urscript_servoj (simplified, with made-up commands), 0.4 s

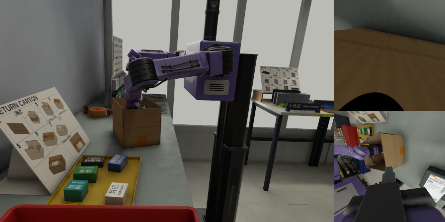R joints 107 90 73 113 -22 -87 27, 422 -285 270, 0 71 -71, 26 -68 -68, 0. L joints 82 19 68 101 -80 -80 127, 399 13 27, -1 0 -100, 32 -95 -1, 53. Torso joints 825. Base. Camera 336 1055 438, -10 -96 -25, -100 8 5
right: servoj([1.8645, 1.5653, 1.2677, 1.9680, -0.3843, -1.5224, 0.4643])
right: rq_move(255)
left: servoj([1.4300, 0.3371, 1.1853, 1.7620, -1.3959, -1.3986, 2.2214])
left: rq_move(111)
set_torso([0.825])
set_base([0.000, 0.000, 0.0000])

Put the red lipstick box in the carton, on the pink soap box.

left: servoj([1.4305, 0.3368, 1.1846, 1.7596, -1.3924, -1.3995, 2.2181])
left: rq_move(73)
set_base([0.000, 0.000, 0.0001])
